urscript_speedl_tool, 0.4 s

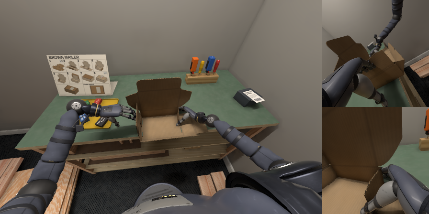R 98 574 424, -80 61 -1, -16 -19 97, 96, tips 20 -13 123, 21 96 127, 4 106 126, -12 107 122, -28 104 102. L -187 486 323, 39 92 8, -90 40 -17, 94, tips 15 9 124, 20 -99 126, 4 -101 126, -13 -101 122, -28 -97 106. Base. Head -13 49. Camera 1475, 0 75 66, 100 0 0

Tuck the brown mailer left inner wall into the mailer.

speedl(in_tool([0.000, 0.000, 0.000, 0.00, 0.00, 0.00]), a=5) # right
rq_move(1) # right
set_thumb([0.000, 0.002, 0.000]) # right
set_index([0.000, 0.000, 0.000]) # right
set_middle([0.000, 0.000, 0.000]) # right
set_ring([0.000, 0.000, 0.000]) # right
set_little([0.000, 0.000, 0.000]) # right
speedl(in_tool([0.086, -0.105, 0.043, 0.15, -0.20, -0.40]), a=5) # left
rq_move(65) # left
set_thumb([0.000, -0.011, 0.000]) # left
set_index([0.000, 0.009, -0.001]) # left
set_middle([0.000, 0.017, 0.000]) # left
set_ring([-0.001, 0.011, 0.000]) # left
set_little([0.000, 0.000, 0.000]) # left
set_base([0.000, 0.000, 0.000])
set_head([0.00, 0.00])
